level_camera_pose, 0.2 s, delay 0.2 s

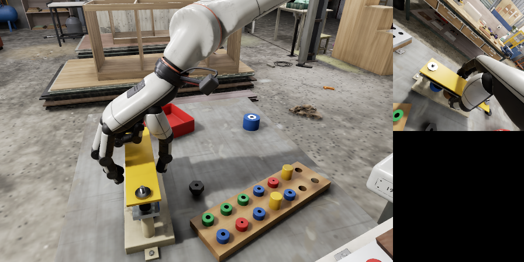R -120 340 421, 0 100 0, -97 0 -23, 65, tips 21 23 177, 33 109 178, 9 109 178, -14 57 94, -30 55 85. Base. Camera 1284, 0 52 86, 100 1 0
R470585355500600500403500477065t500500500i500500500m500500500r500500500l500500500 B500500500

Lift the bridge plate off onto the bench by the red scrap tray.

R470585355500600500403500477051t500506500i500490500m500492500r500501500
